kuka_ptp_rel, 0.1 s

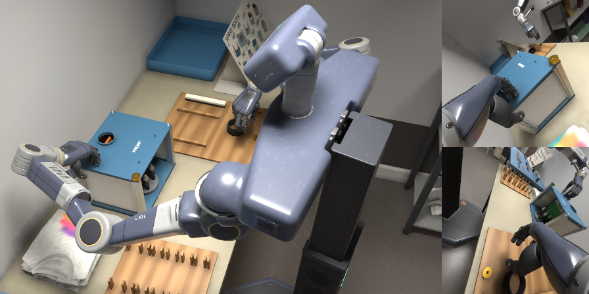R joints 96 82 -112 91 121 -68 -98, 315 -381 916, 0 1 -100, 17 99 1, 37, tips 15 21 124, 24 73 125, 7 73 125, -10 40 66, -21 39 59. L joints 22 71 -61 39 105 -86 -84, 601 104 1006, 0 -22 -98, 7 97 -22, 34, tips 15 -22 124, 21 -71 125, 4 -71 125, -12 -72 121, -27 -73 109. Torso joints 648. Base. Camera -188 720 2055, 34 -61 -72, -87 -48 0

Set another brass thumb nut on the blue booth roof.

R: PTP_REL {A1 -0.43, A2 -0.52, A3 -0.27, A4 -2.95, A5 -0.04, A6 -1.91, A7 -3.47}
R: GRIP(37.6)
L: GRIP(34.5)
